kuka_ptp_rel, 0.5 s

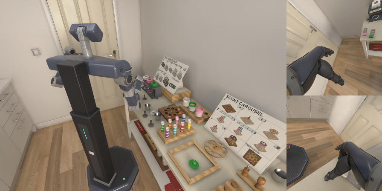R joints 9 22 -22 88 47 -98 -52, 407 -35 47, -20 3 -98, 17 98 -1, 71, tips 15 -12 123, 15 103 125, 6 44 74, -10 40 66, -22 39 59. L joints -96 -66 142 121 76 -111 16, 352 370 324, 0 0 -100, -100 0 0, 96, tips 15 12 123, 21 -106 124, 4 -106 125, -13 -107 122, -28 -104 102. Torso joints 601. Base. Camera -685 -676 803, 79 34 -51, 37 -93 -4

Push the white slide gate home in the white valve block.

R: PTP_REL {A1 0.31, A2 -0.49, A3 0.06, A4 0.88, A5 -0.04, A6 -0.35, A7 -0.07}
R: GRIP(70.5)
L: PTP_REL {A1 0.24, A2 -0.17, A3 0.52, A4 0.70, A5 0.64, A6 -0.38, A7 0.51}
SET_base({forward 86.5, left 69.4, turn_left -13.04})
